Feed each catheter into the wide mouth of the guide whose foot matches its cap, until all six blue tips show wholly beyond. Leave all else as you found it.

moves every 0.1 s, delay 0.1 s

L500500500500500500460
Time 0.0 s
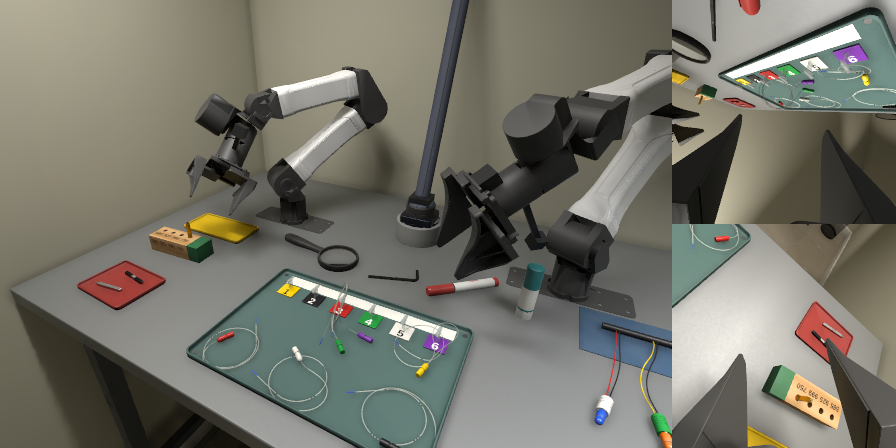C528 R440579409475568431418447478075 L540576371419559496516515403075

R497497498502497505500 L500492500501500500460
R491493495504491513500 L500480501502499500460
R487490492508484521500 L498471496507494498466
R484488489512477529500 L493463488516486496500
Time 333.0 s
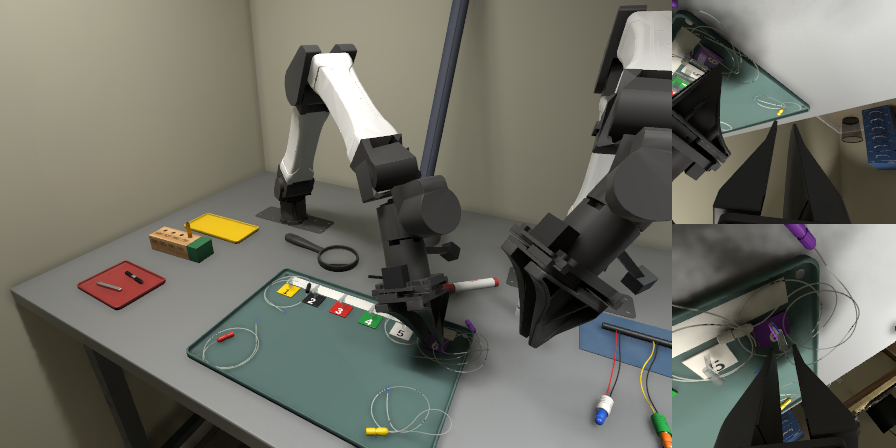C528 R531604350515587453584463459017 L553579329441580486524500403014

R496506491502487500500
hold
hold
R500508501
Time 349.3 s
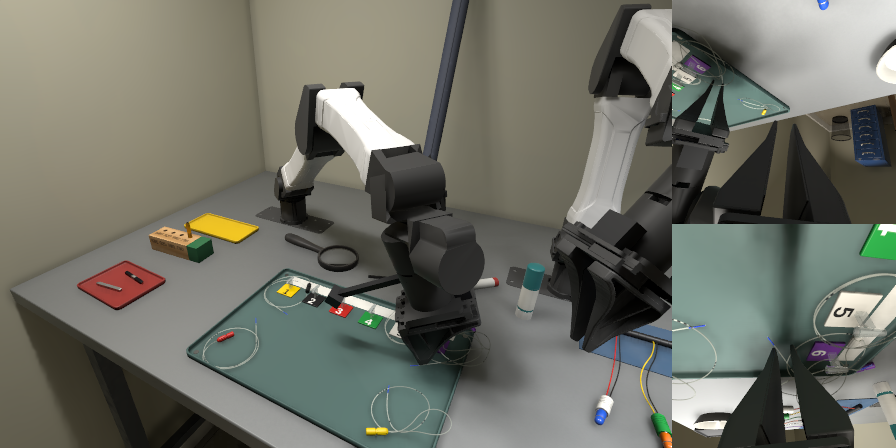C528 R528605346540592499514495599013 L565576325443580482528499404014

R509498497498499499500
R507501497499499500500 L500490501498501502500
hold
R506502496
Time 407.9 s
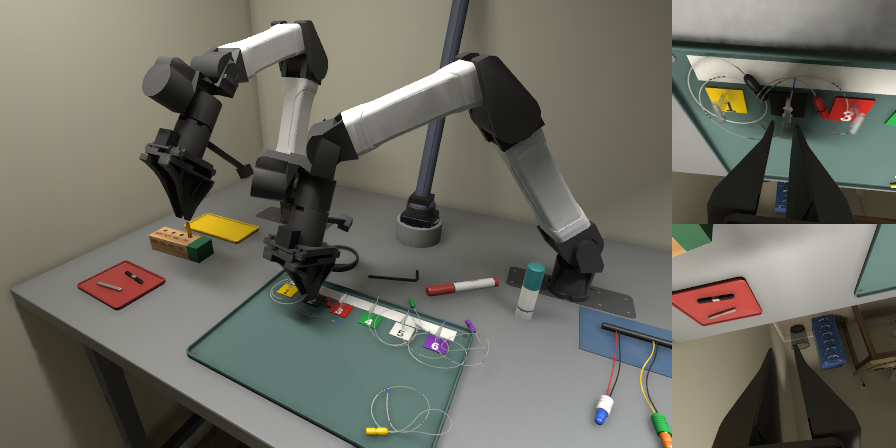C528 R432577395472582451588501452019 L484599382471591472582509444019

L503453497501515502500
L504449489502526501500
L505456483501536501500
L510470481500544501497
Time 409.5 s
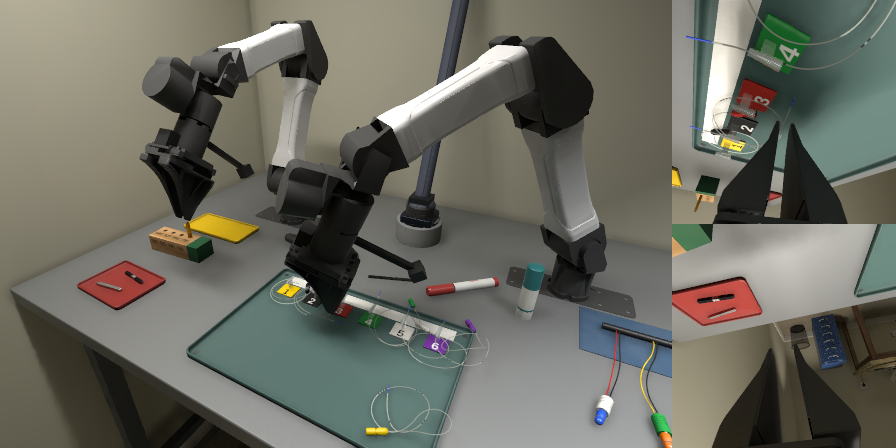C528 R432577395472582451588501452019 L495599370458590511481503402010

hold
hold
L501521500501504499500
L501527499501506499500
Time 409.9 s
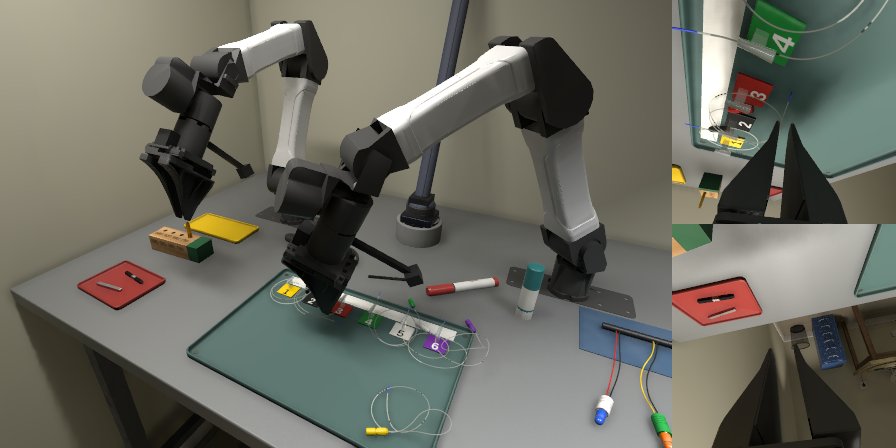C528 R432577395472582451588501452019 L493599370456589511479502402010

L502531499
L502531498
L501524498501504499500
hold
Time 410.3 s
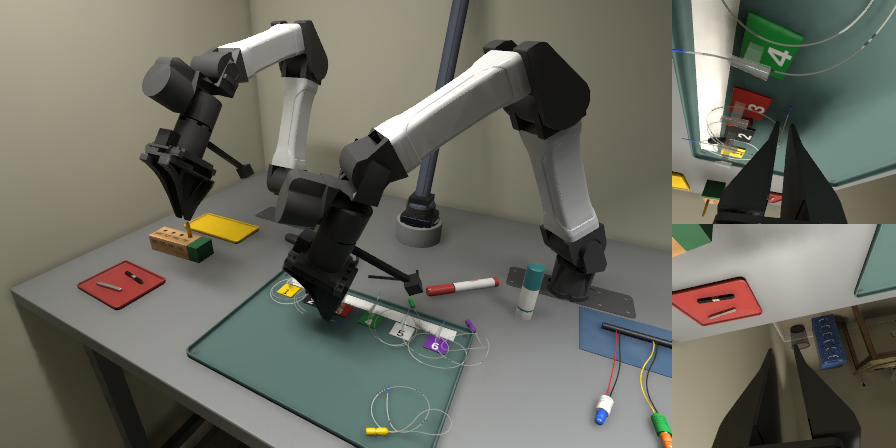C528 R432577395472582451588501452019 L494603370457589513476502403010

hold
hold
hold
L497511496501500499500
L496508495500499499500
L496507495
hold
hold
hold
hold
L496508495
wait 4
L496508495500499499497
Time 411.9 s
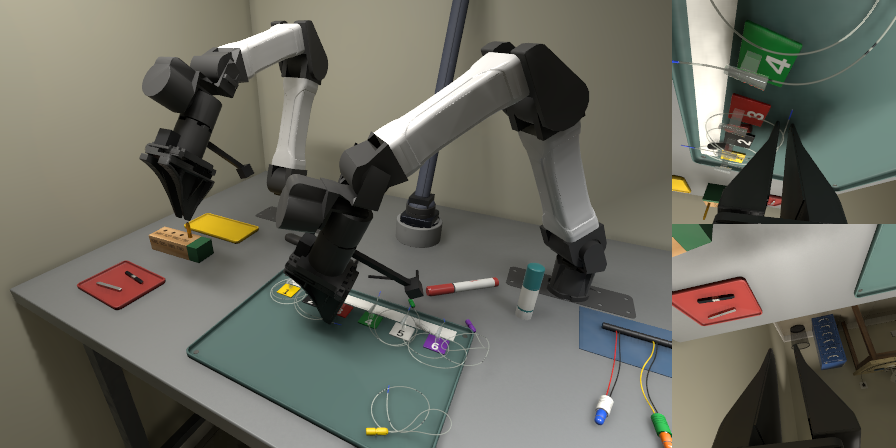C528 R432577395472582451588501452019 L494604370457589513475502403010

hold
L496508496501499498497
hold
hold
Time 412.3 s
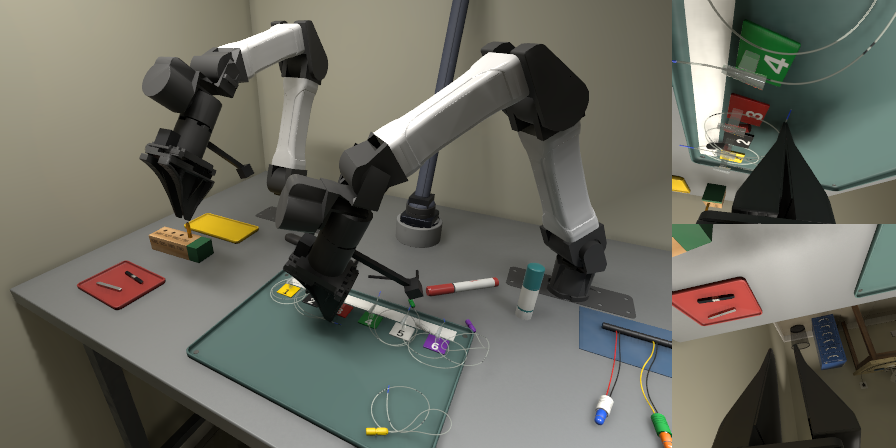C528 R432577395472582451588501452019 L494604370457589513475502403000

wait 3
L496490496500499502500
L496474496499499504500
L496471496
hold
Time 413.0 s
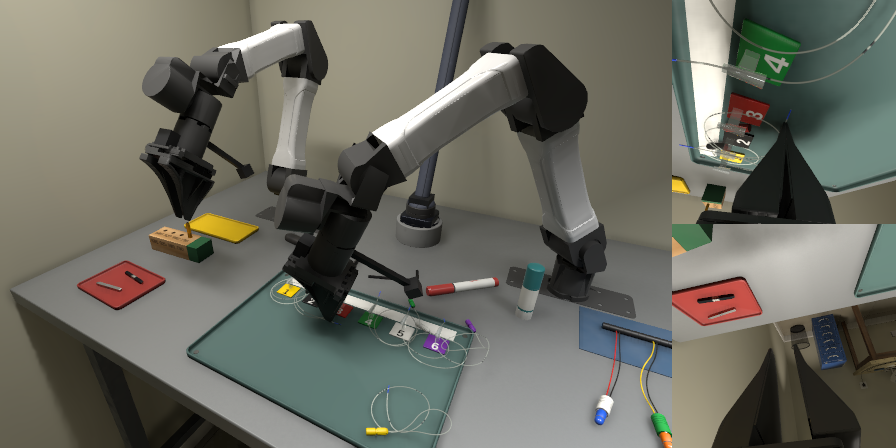C528 R432577395472582451588501452019 L494603370458590513475502403000

hold
hold
L498479497
L498481497
L498491500500494498500
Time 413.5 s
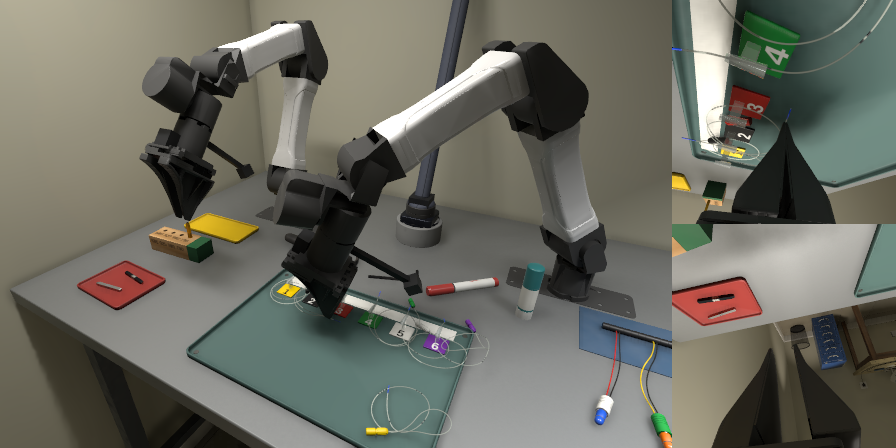C528 R432577395472582451588501452019 L494601370457589513475502403000

L498500503501488493500
L498502504502481491500
L498504502503474489500
L503509504503470487500
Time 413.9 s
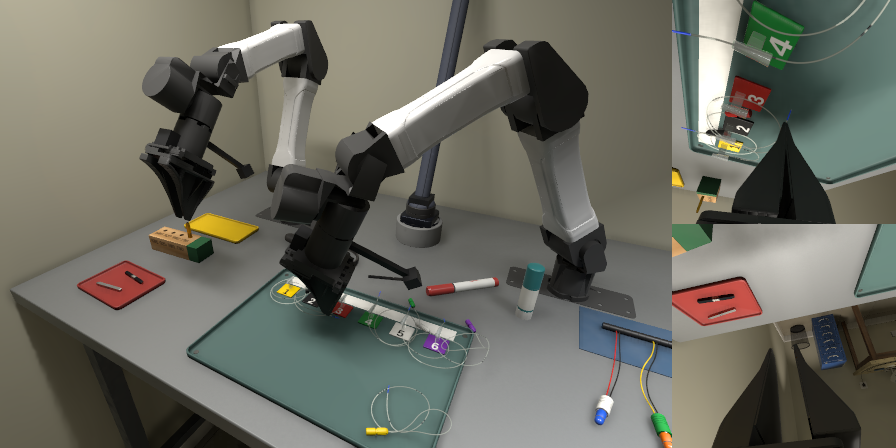C528 R432577395472582451588501452019 L493599370457590511481503402000

L507510504503468487500
L507507502503466488500
L505505500502465489500
L503504499502464491500
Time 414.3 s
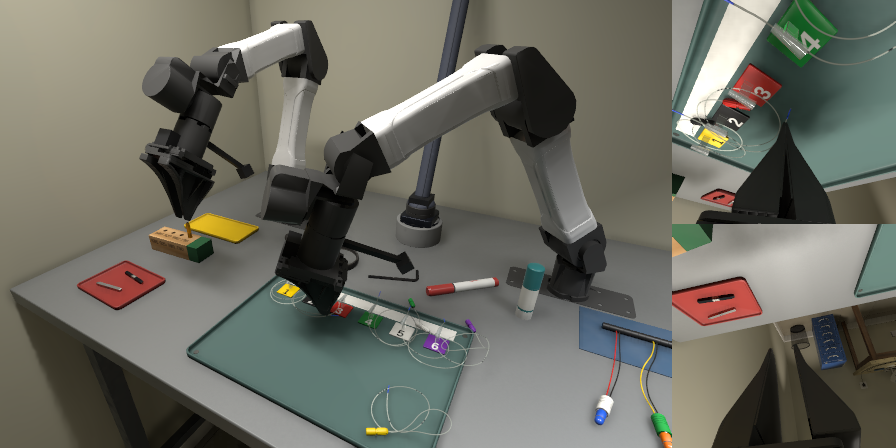C528 R432577395472582451588501452019 L492600371463593504506507400000

L502505499501464491500
L504506500501464492500
L504506500500463492500
L504506500499461494500
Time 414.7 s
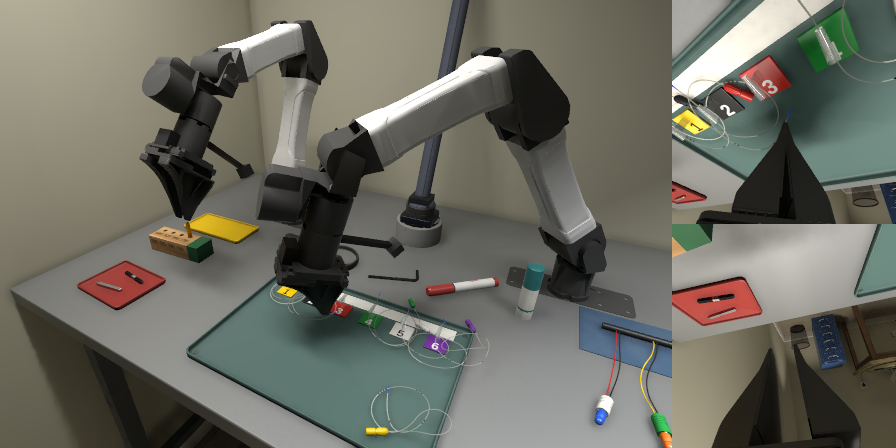C528 R432577395472582451588501452019 L492600370467594496536508407000

L503505499499459494500
L503505499498460496500
L502504499498462497500
L504497500497465499500
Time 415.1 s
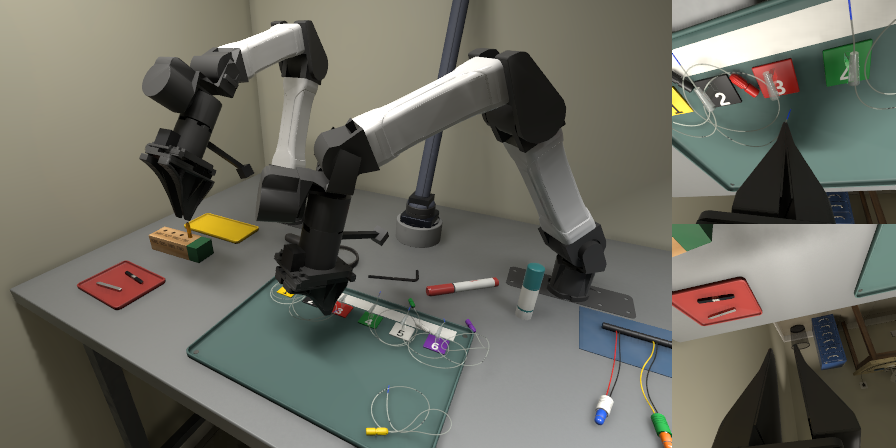C528 R432577395472582451588501452019 L493600369473595486564507424000

L507489501497469501500
L507486501497471502500
L508485501497473503500
L508486501497477503500
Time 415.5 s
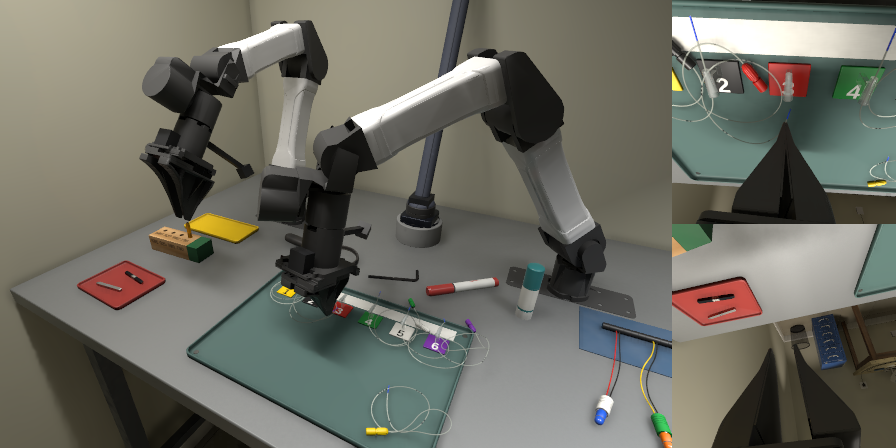C528 R432577395472582451588501452019 L493600369478595478583506445000

L509486503497481503500
L509488503497486502500
hold
hold
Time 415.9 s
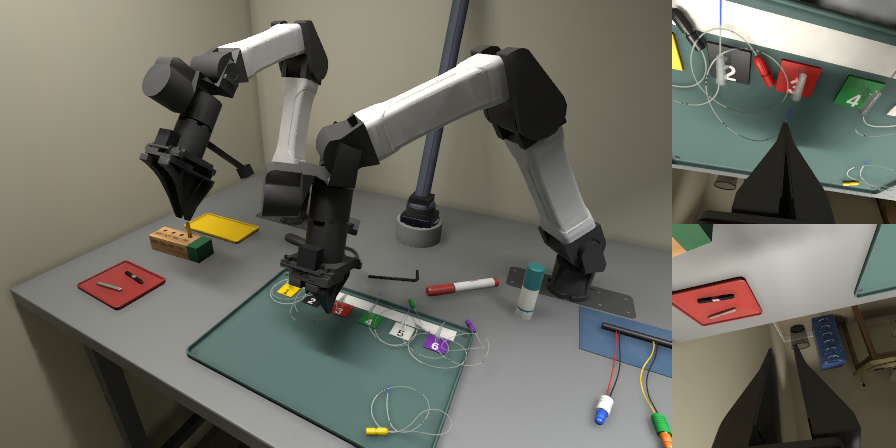C528 R432577395472582451588501452019 L494598369480594473592508461000

hold
L506490504499500501500
L505489506500502502500
L505489508500503502500
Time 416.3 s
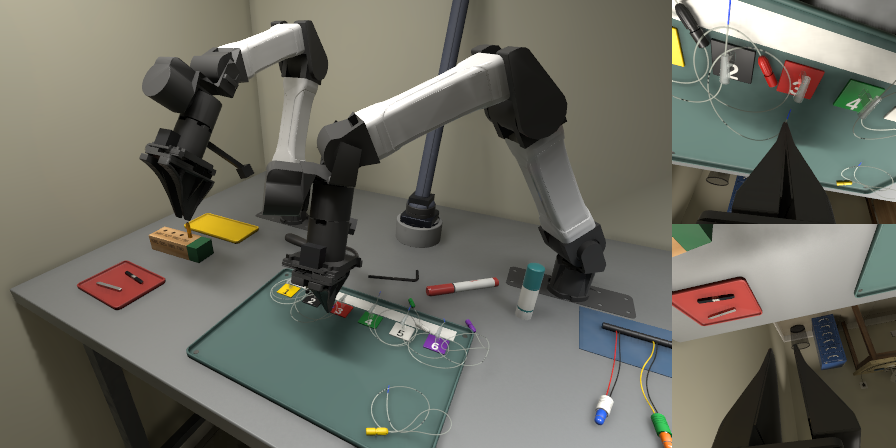C528 R432577395472582451588501452019 L494598369481594472593508464000

L505488509
L503489509500503502500
L503489507
hold
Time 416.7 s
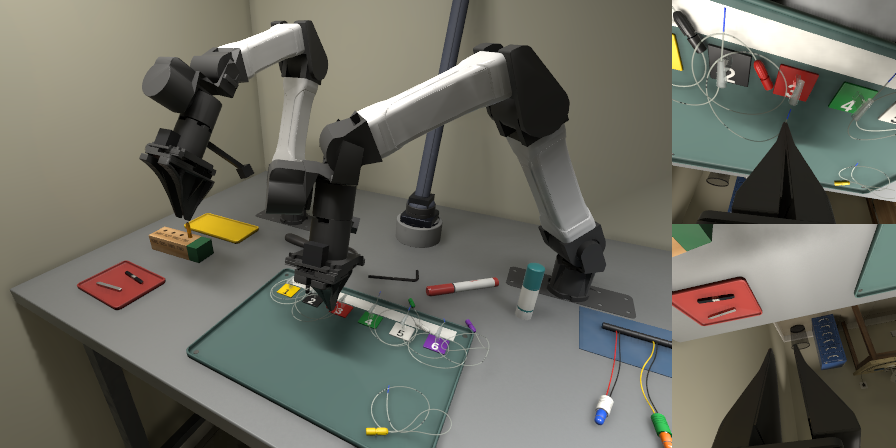C528 R432577395472582451588501452019 L495598370481594472593508463000

hold
hold
L502501497503504497500
L502511491507505494500
L501513489508506492500
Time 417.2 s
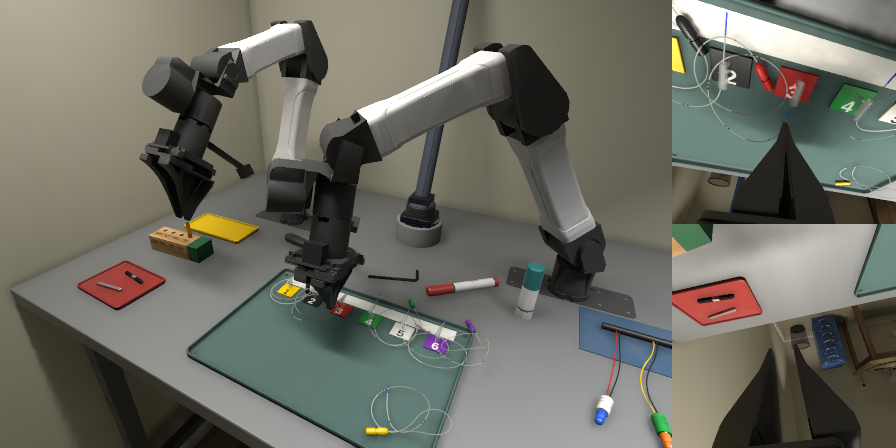C528 R432577395472582451588501452019 L495598370481594472592508463000

L499511491508505493500
L499502500506504498500
L499489511504503503500
L497485514
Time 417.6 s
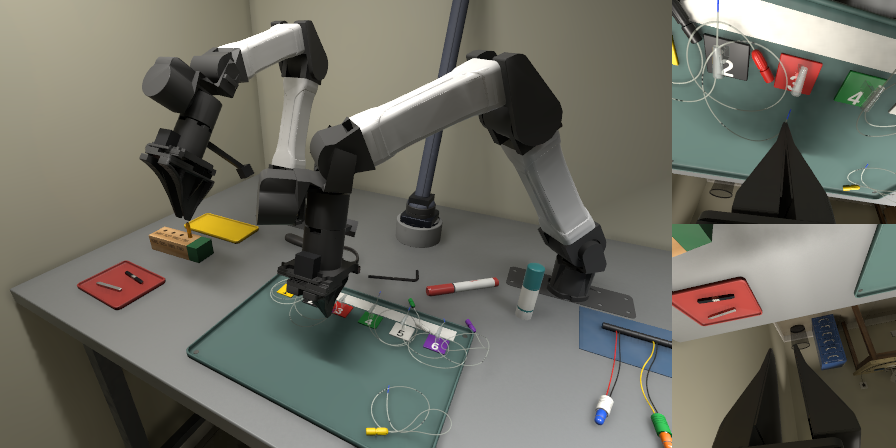C528 R432577395472582451588501452019 L493600367482596478591508460000

L498485511
hold
L499486508501501504500
hold
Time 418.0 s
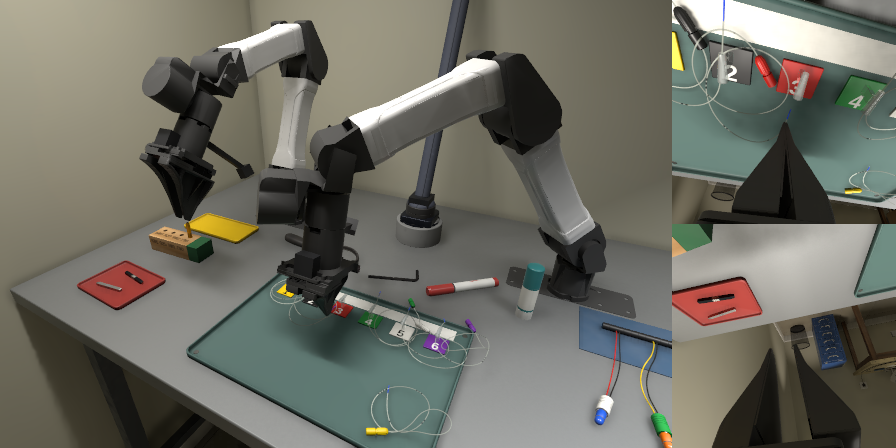C528 R432577395472582451588501452019 L493599369481596479591509460000

hold
L502486508500501503500
L505487509500502502500
L507488511
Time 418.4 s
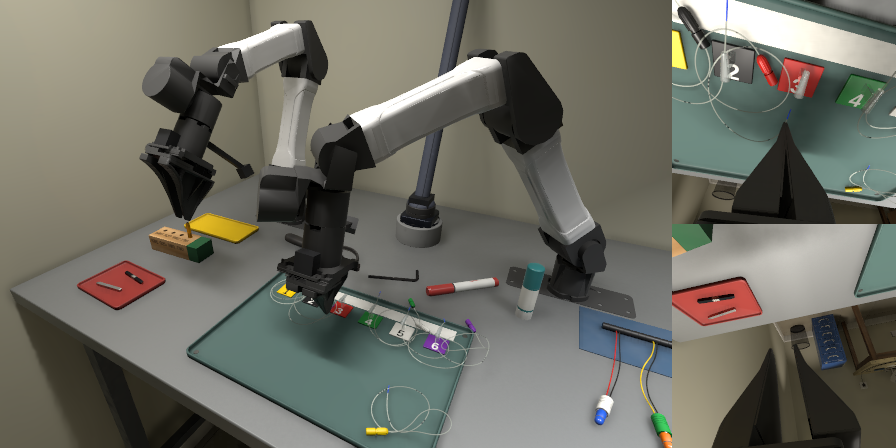C528 R432577395472582451588501452019 L493599369481596479591509459000

L507488512500503501500
L506489510
L504489508500502502500
hold
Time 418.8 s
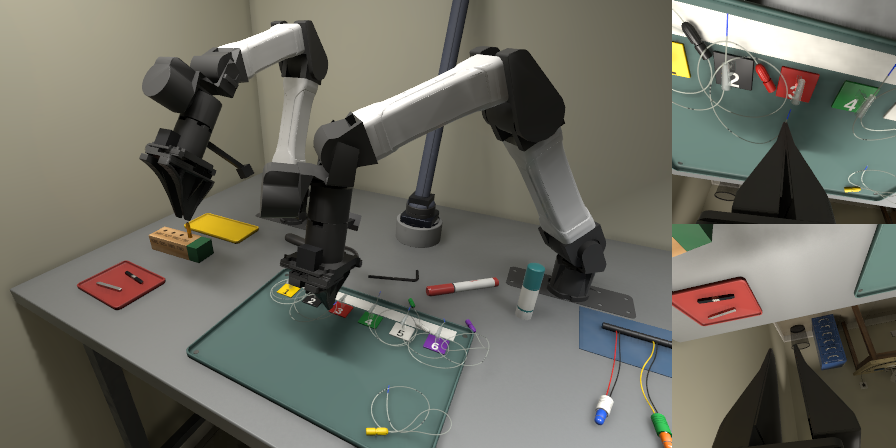C528 R432577395472582451588501452019 L494598371481596479590509458000

L504490505
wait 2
L501499494499497499500
L500507485499493497500
L500509483498492496500
L499507485498492496500
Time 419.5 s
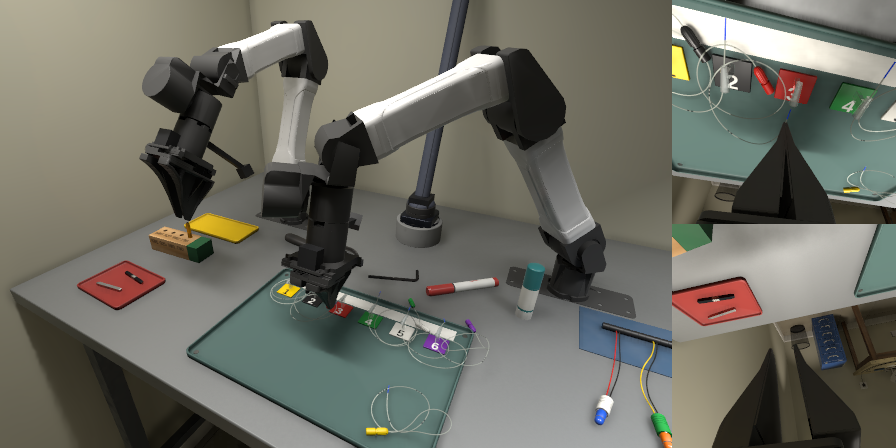C528 R432577395472582451588501452019 L495599370481596479591508459000

L498500492498494500500
L498492500497497503500
L497489503498498504500
L498489503498499504500
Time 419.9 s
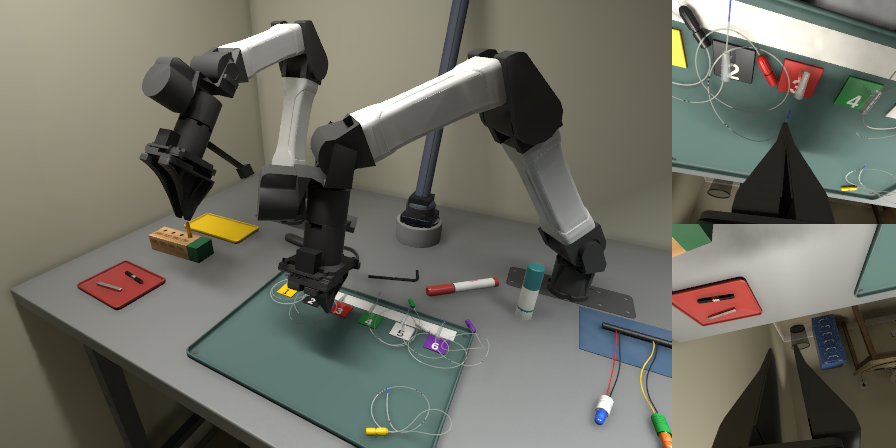C528 R432577395472582451588501452019 L493599368482596477592508462000

hold
hold
L502491504499500503500
L504491506500501501500
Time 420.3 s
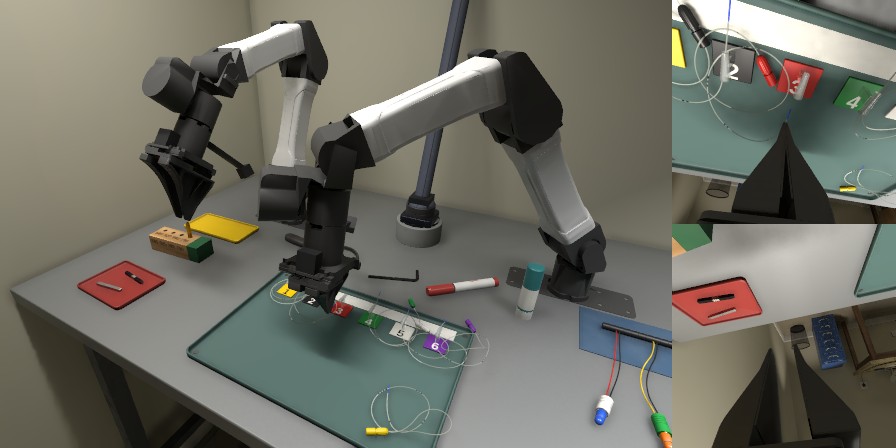C528 R432577395472582451588501452019 L493599369482596477592508463000

L505491508500502501500
L504490510
hold
hold
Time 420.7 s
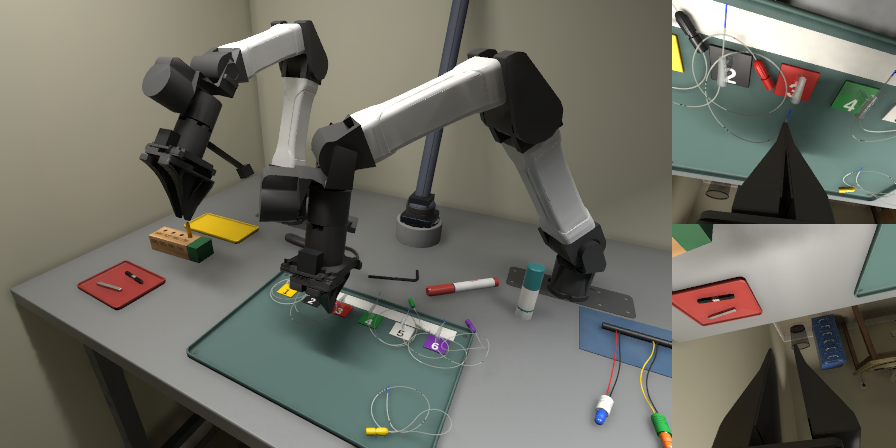C528 R432577395472582451588501452019 L494599370483596478592507462000

hold
hold
L504489505500501502500
L505489507
L505489508500502501500
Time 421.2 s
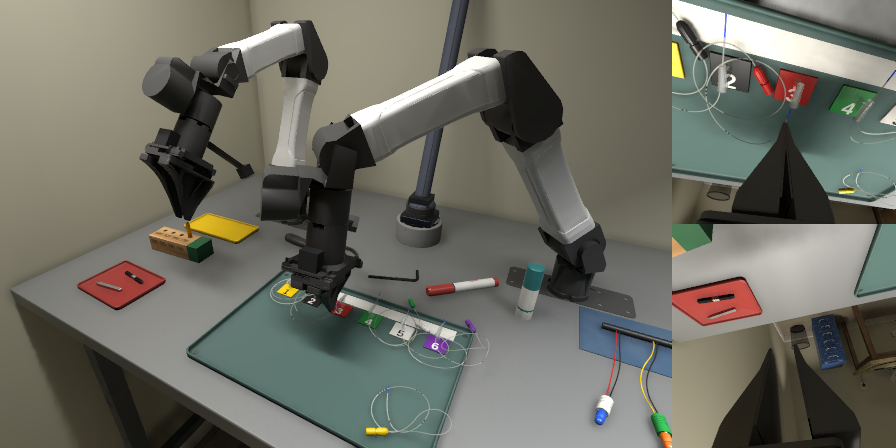C528 R432577395472582451588501452019 L495599371483596478592507461000

L505489510
L506490512500503501500
L508490513500503501500
L509490514500503501500
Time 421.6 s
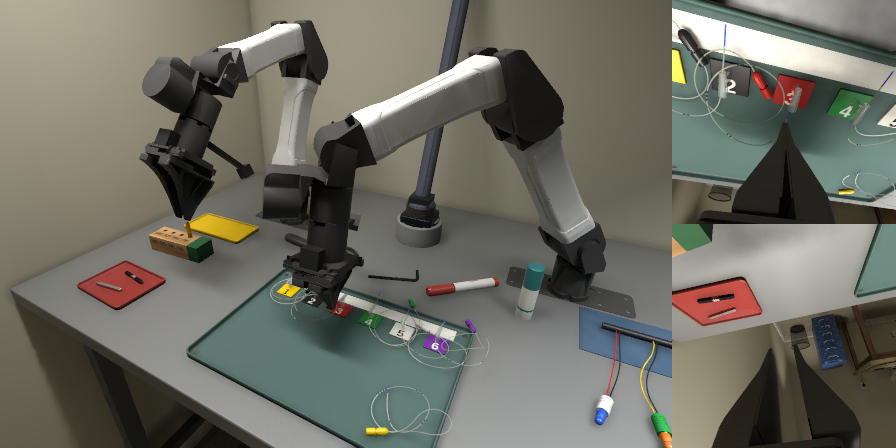C528 R432577395472582451588501452019 L495599372483596478591507460000

L508490514500503501500
hold
L504491508500502502522
hold
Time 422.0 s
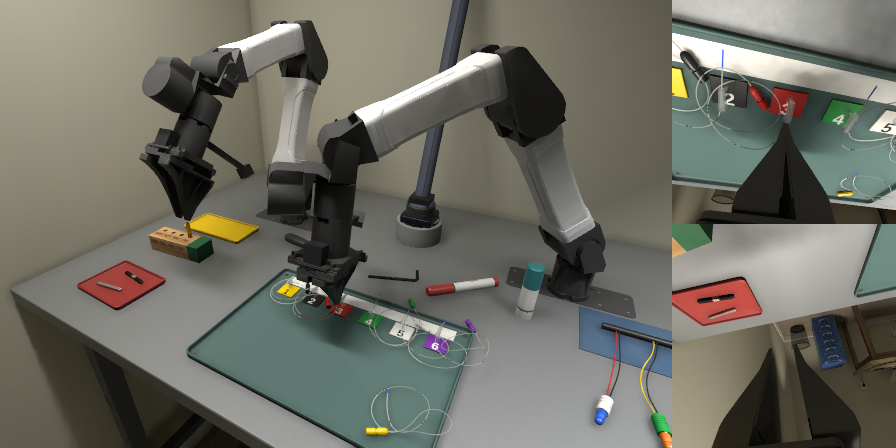C528 R432577395472582451588501452019 L497599375484596479591506458000

hold
hold
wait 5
L496489500497507506500
L492489497494514510500
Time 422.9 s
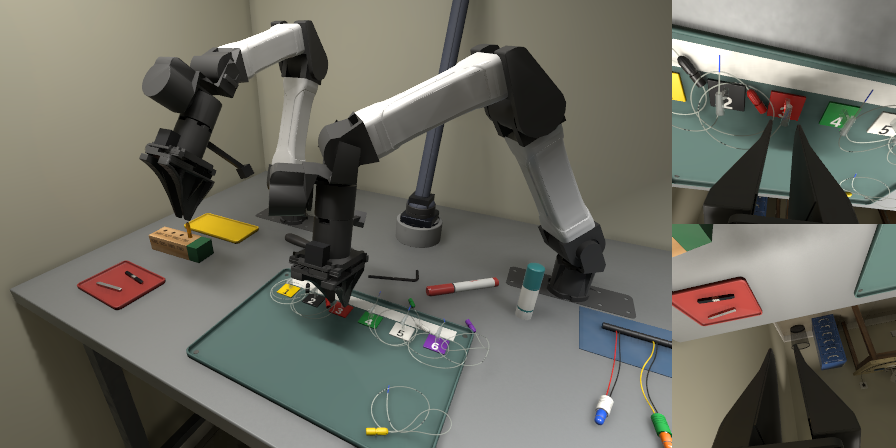C528 R432577395472582451588501452019 L497599375484596479591505458022

L488489495491521514500
L484489494488525517500
L480488493486528519500
L477487493485529519500
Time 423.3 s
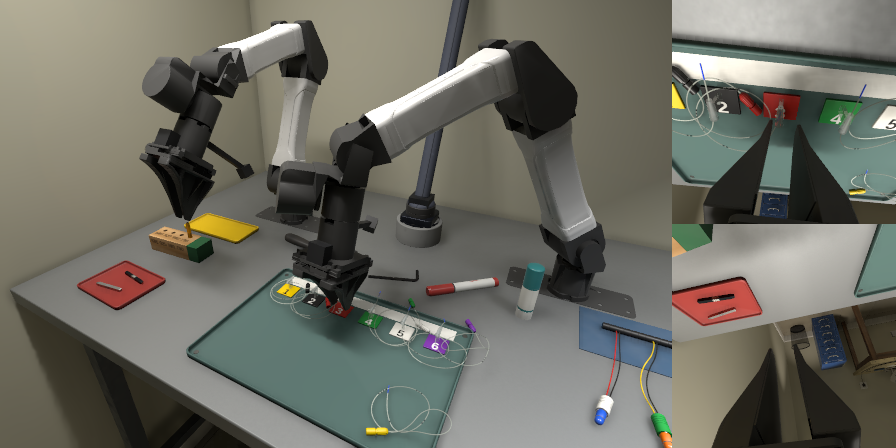C528 R432577395472582451588501452019 L498600374476594477583508445022

L475487492483529520500
L475486491482528520500
L476486492482526519500
L478485493484523517497
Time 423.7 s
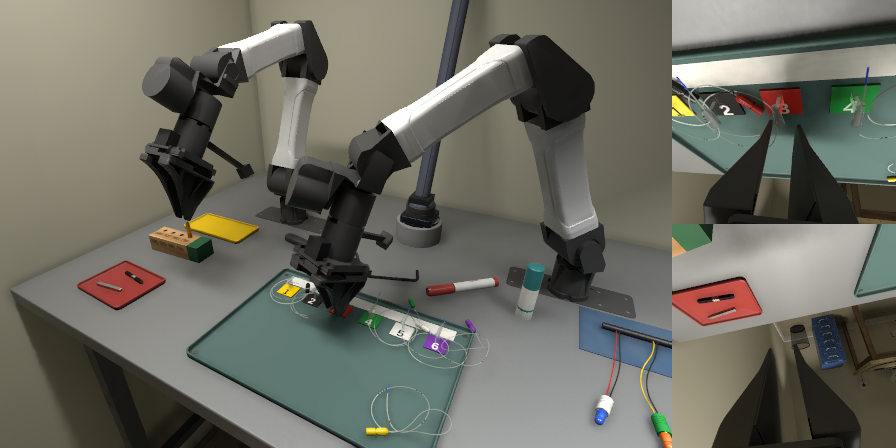C528 R432577395472582451588501452019 L495601372459588475567510426022

L479483494487517515496
L483483496
L487483498493507509497
hold
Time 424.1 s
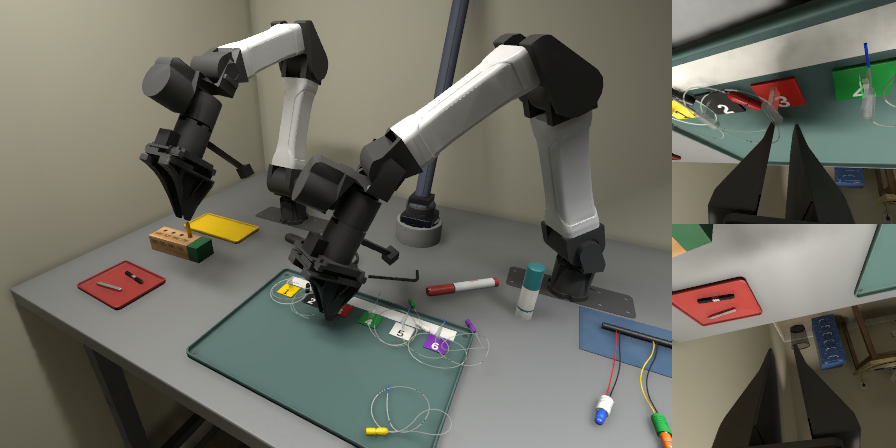C528 R432577395472582451588501452019 L492600371448581474555507417015

L493486501496503506497
L495487501
L496488501497502505497
hold
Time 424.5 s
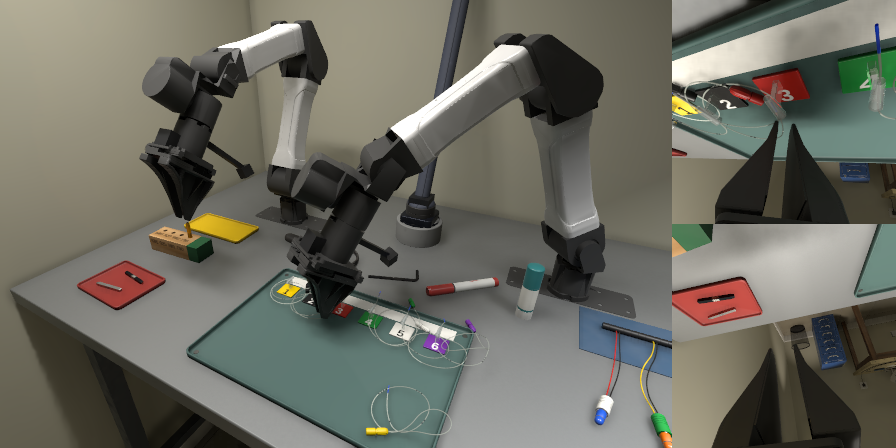C528 R432577395472582451588501452019 L491600371446580473553507415008

L497488500498501504497
hold
L497488501498501504500
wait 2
L501496502500496500500
L504503504502491496500
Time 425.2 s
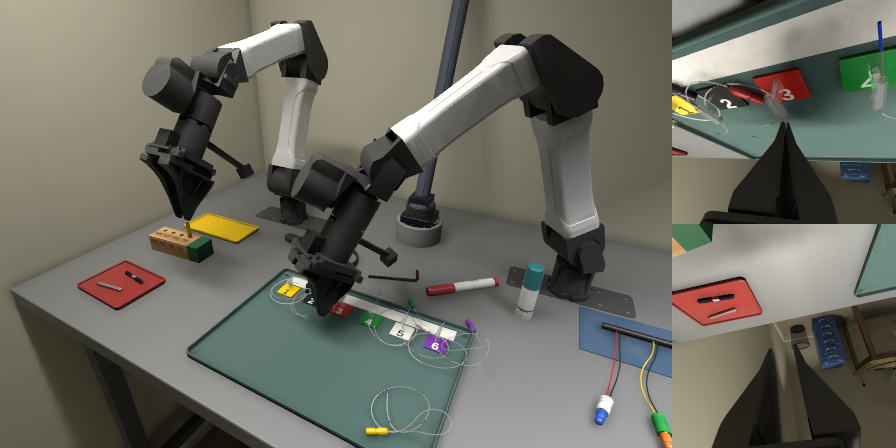C528 R432577395472582451588501452019 L490600371446580473553507415001

L506505505504486494500
L509505507505482493500
L509505508505479493500
L513506508505478492500
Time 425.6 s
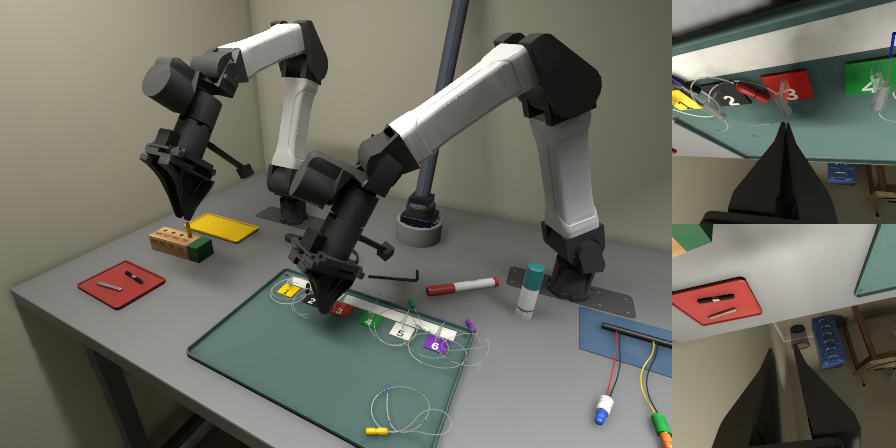C528 R432577395472582451588501452019 L491599372450582471560509421001

L515507509505477492500
L515506508504478492500
L513505507503480493500
L511505505501483494500
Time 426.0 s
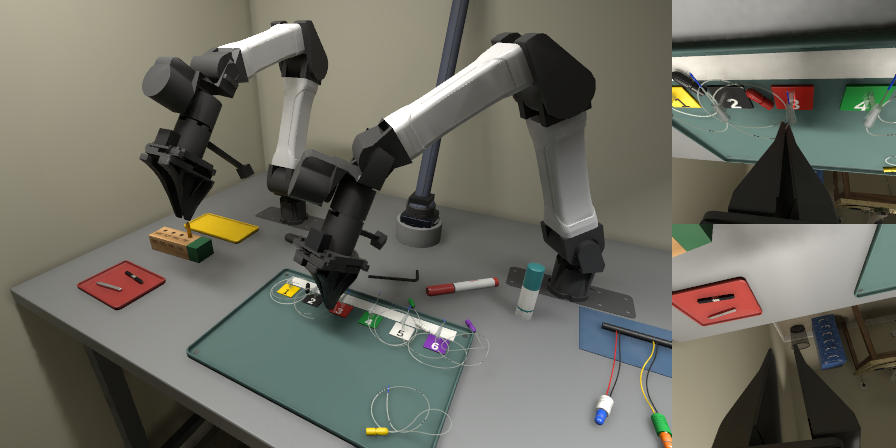C528 R432577395472582451588501452019 L494600374459585467574510433001

L509505504
L506505503500492496518
hold
hold
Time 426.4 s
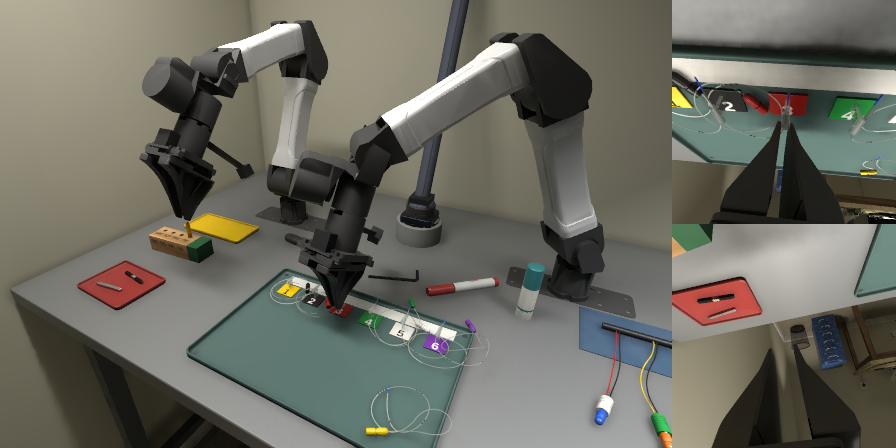C528 R432577395472582451588501452019 L496600375465587464581509442018

hold
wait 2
L499482502499499501500
L498463501499499504500
L501448495500503503500
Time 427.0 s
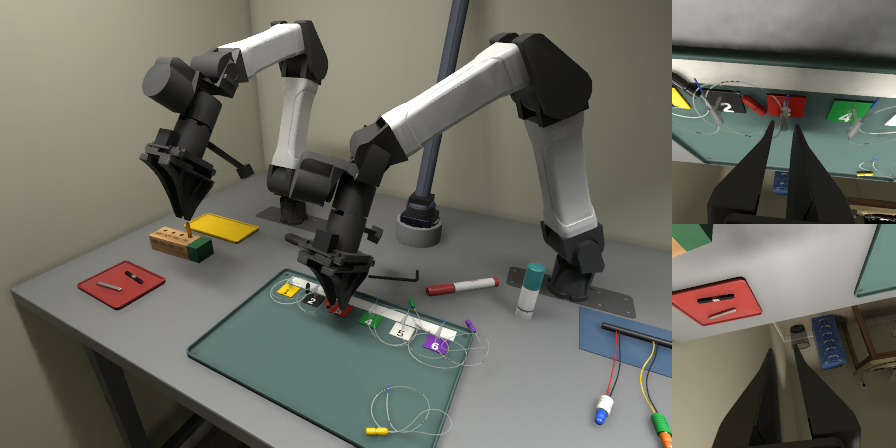C528 R432577395472582451588501452019 L497600375466587464582508443019

L503439485502509503500
L507447468503517503500
L512466451504526501500
L518493435504533498500
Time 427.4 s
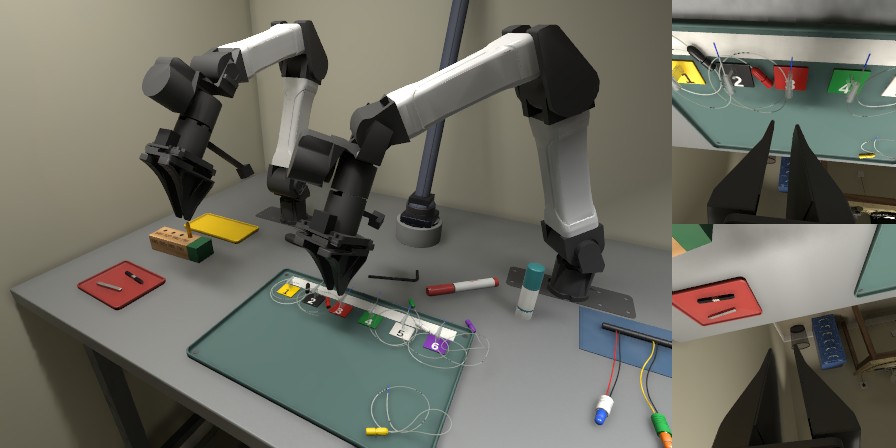C528 R432577395472582451588501452019 L496590372463587466579511440019

L520513428503539496500
L517516429500545501500
L512515431497549507500
L509512432493550512500
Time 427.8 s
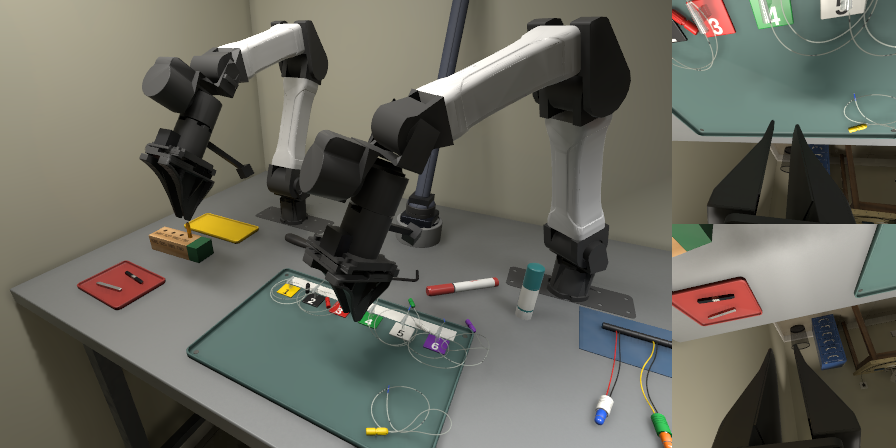C528 R432577395472582451588501452019 L503588349459589478564511424019

L508511434490549516500
L507517443488544517500
L504526456488538515500
L499535474491529511500
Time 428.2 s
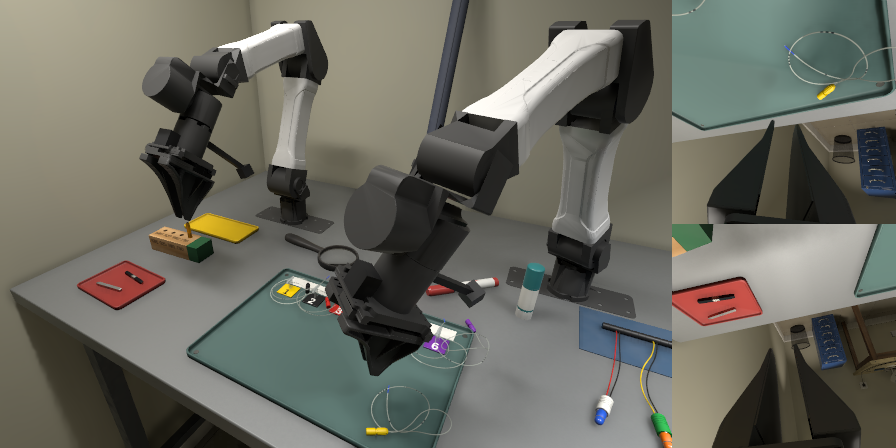C528 R432577395472582451588501452019 L509589328444582489532509406019

L495537488
L492530496
hold
hold
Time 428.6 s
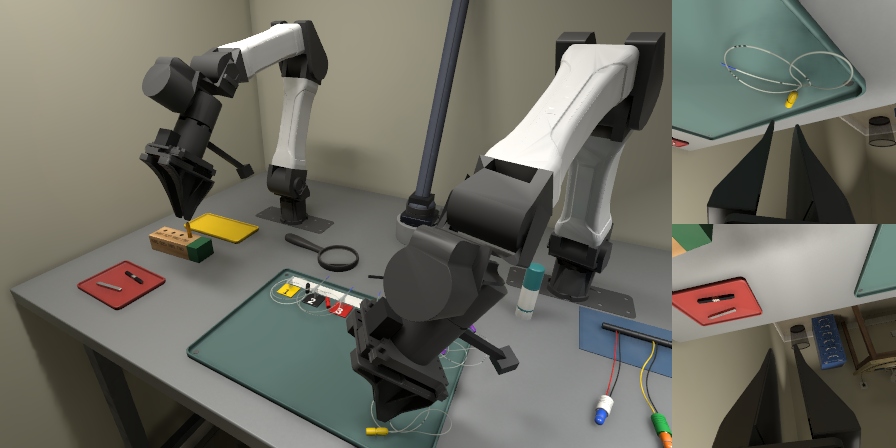C528 R432577395472582451588501452019 L510597321438578496512505401019

hold
hold
hold
L498519501500504501500
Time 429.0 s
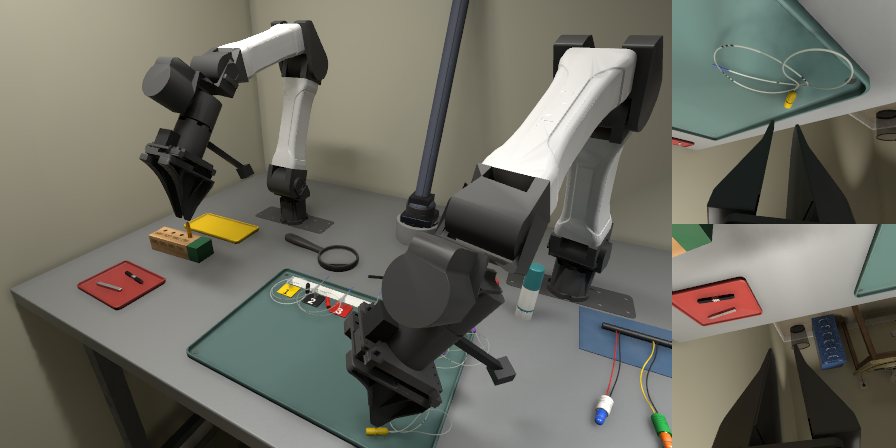C528 R432577395472582451588501452019 L509597321435576497509503400019

L497527501500505500500
L496533503500505500500
L496535505500505500500
L497529505
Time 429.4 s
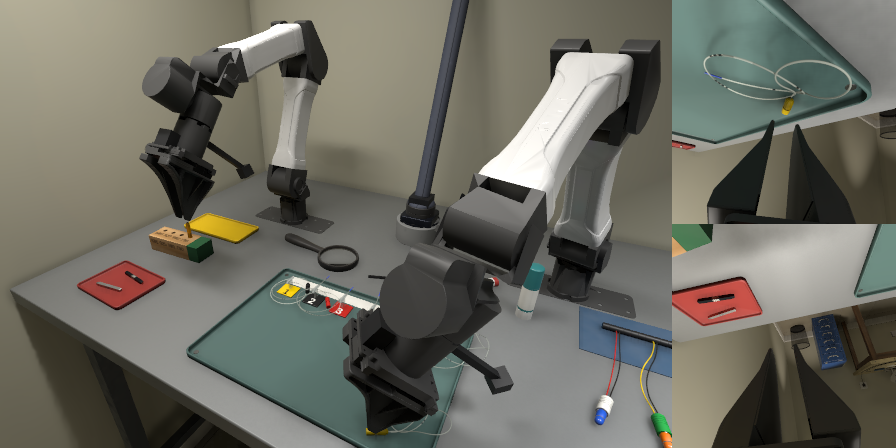C528 R432577395472582451588501452019 L508601321435576497506502400019

hold
hold
L495512502500503501500
hold
hold
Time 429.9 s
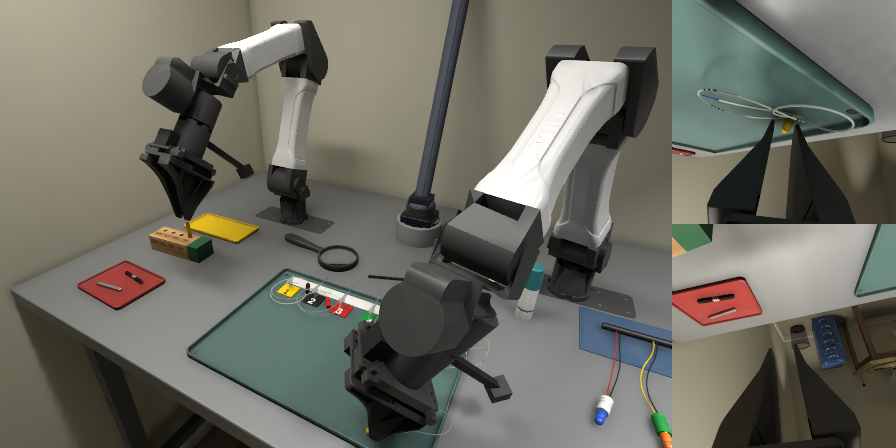C528 R432577395472582451588501452019 L508604321436577498506503400019

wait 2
L495512502500503501497
hold
L496512502
L497512503501503501497
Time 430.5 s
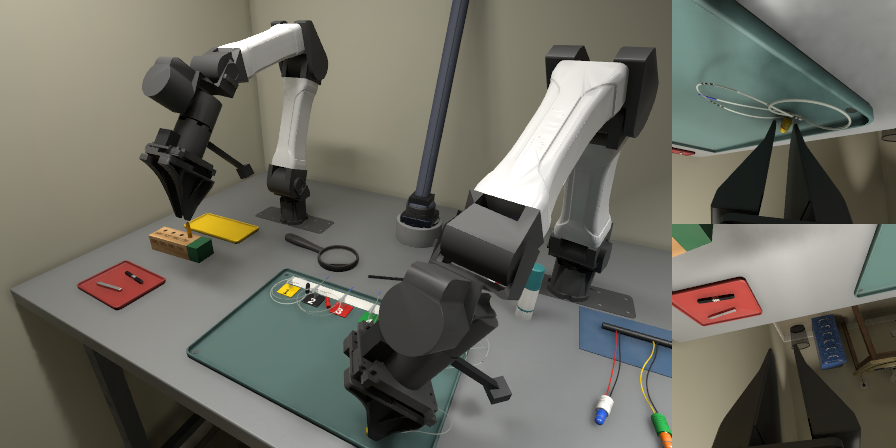C528 R432577395472582451588501452019 L508604321435576498506502400016

hold
L498512504501503500497
hold
L498512504501502500497
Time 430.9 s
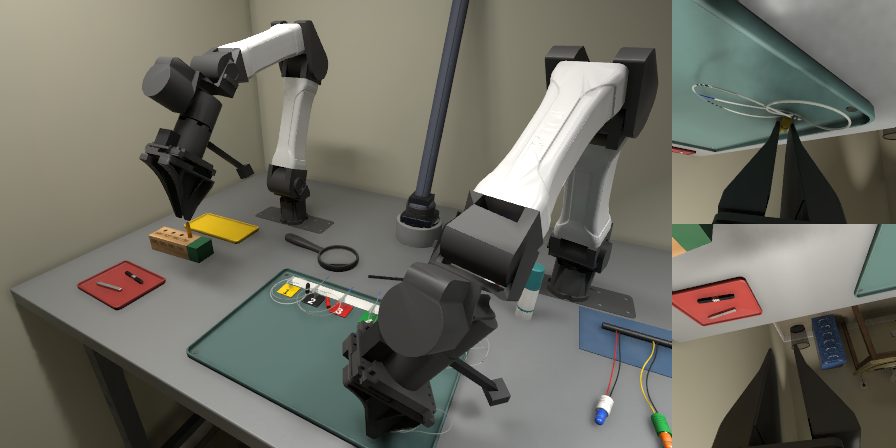C528 R432577395472582451588501452019 L508604321435576498505502400010

hold
hold
hold
hold
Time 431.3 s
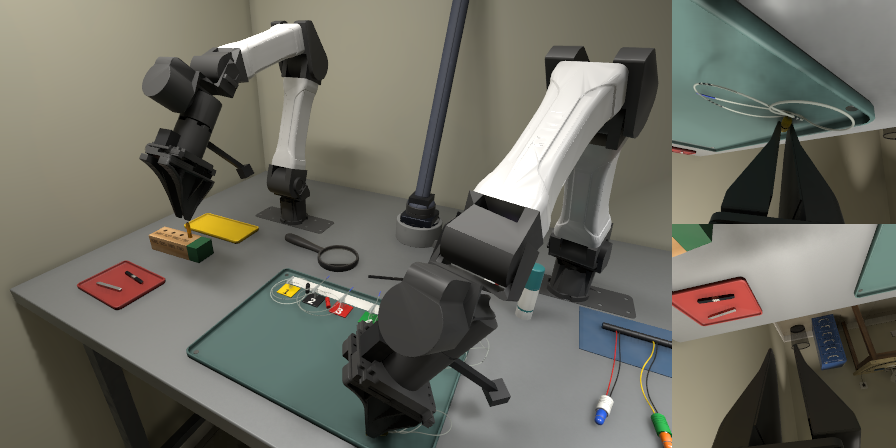C528 R432577395472582451588501452019 L507604321435576498505501400007

L497486503499502501500
L495461503498503503500
L491441508497505503500
L485428516498508504500
L470439531499513503500
L459465548501518499500
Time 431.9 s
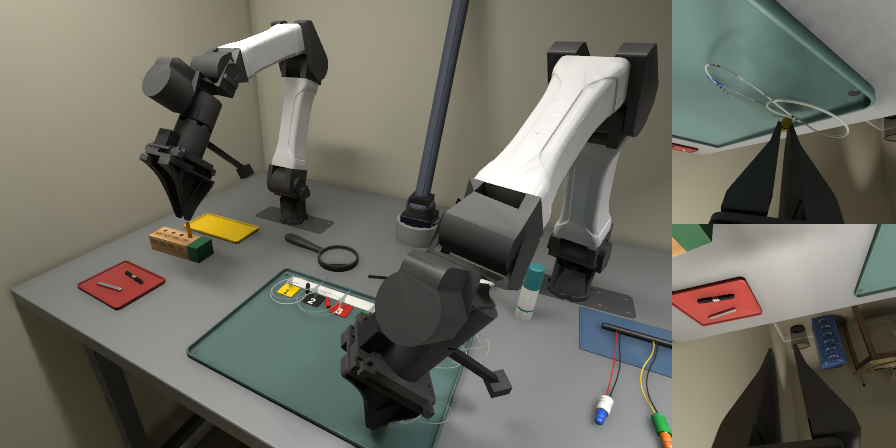C528 R432577395472582451588501452019 L507597321435576499504502400007

L453491564504522496500
L451507573505524493500
L452517572505525492500
L456519568504524492500
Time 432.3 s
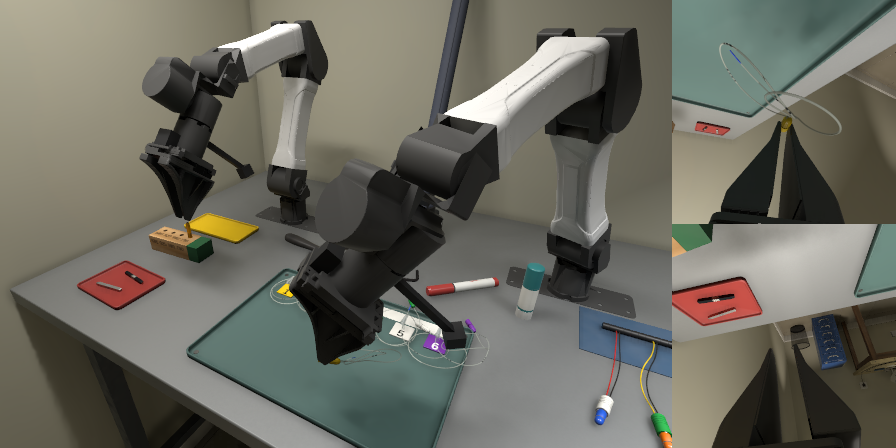C528 R432577395472582451588501452019 L492585334432573508487498401007

L460515559503522494500
L461512550502519496500
L463512537501515499500
L467514526500512502500
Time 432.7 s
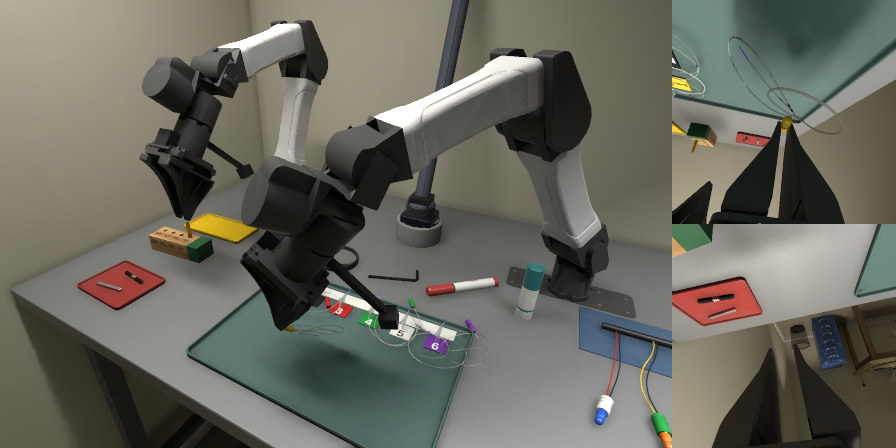C528 R432577395472582451588501452019 L477588352438575522466500406007

L478515516
L487513509
hold
hold
